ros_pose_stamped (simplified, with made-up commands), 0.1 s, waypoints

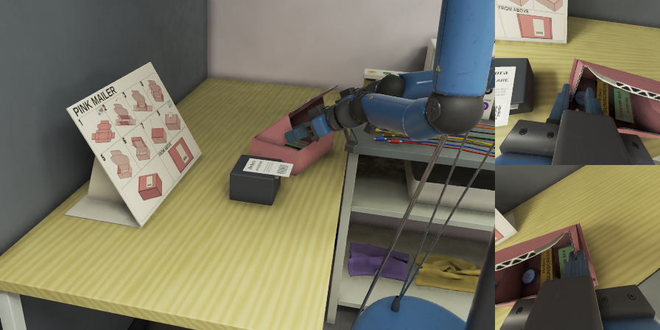R 460 -149 113, 85 -3 -53, -10 -99 -10, 2. L 462 47 113, 85 -1 -53, 3 -100 6, 28. Base. Camera -101 1185 617, 48 -77 -43, -84 -54 3
right_pose: {position: {x: 0.4599, y: -0.1491, z: 0.1127}, orientation: {x: -0.873, y: 0.070, z: -0.483, w: 0.019}}
right_gripper: {position: 0.0020}
left_pose: {position: {x: 0.4623, y: 0.0470, z: 0.1133}, orientation: {x: 0.873, y: 0.027, z: 0.486, w: 0.018}}
left_gripper: {position: 0.0280}
base: {forward: 0.0000, left: 0.0000, turn_left: 0.000}

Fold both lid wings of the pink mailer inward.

right_pose: {position: {x: 0.4599, y: -0.1499, z: 0.1129}, orientation: {x: -0.875, y: 0.072, z: -0.478, w: 0.021}}
right_gripper: {position: 0.0000}
left_pose: {position: {x: 0.4477, y: 0.0508, z: 0.1265}, orientation: {x: 0.873, y: 0.027, z: 0.486, w: 0.017}}
base: {forward: 0.0000, left: -0.0001, turn_left: 0.000}
